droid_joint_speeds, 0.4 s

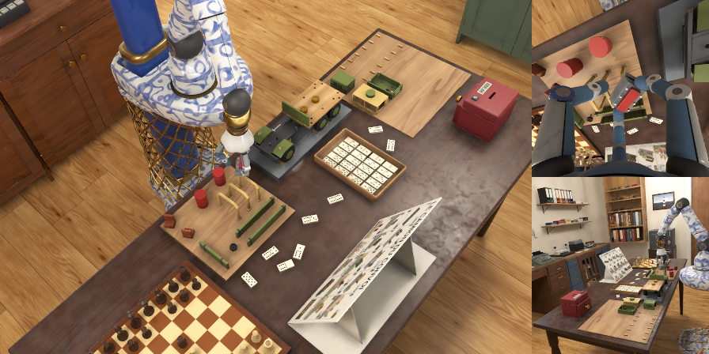R joints 11 21 -12 123 -1 38 -60, 393 -157 143, -6 -7 -100, 78 62 -9, 47, tips 0 -27 144, 31 14 146, -31 14 145. Torso joints 530. Base. Camera 1156 -804 1398, -42 42 -80, 76 65 -6

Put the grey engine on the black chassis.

[-0.74, -0.18, -0.05, 0.30, 0.19, -0.03, 1.71, 0.77, 0.000, 0.000, 0.000, 0.000, 0.000, 0.000, 0.000, 0.000, 0.000, 0.000, 0.000, 0.000, 0.000]
